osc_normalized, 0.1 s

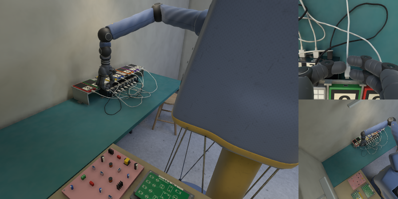R 757 -105 101, 1 7 -100, 2 100 7, 3, tips 0 -16 158, 15 6 160, -15 13 159. Base. Camera -7 686 629, 40 -77 -49, -87 -49 5

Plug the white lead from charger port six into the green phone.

[0.013, -0.002, -0.001, 0.010, 0.005, 0.000, 1.00, 0.000, 0.000, 0.000, 0.000, 0.000, 0.000, 0.000, 0.000, 0.000, 0.000, 0.000, 0.000]
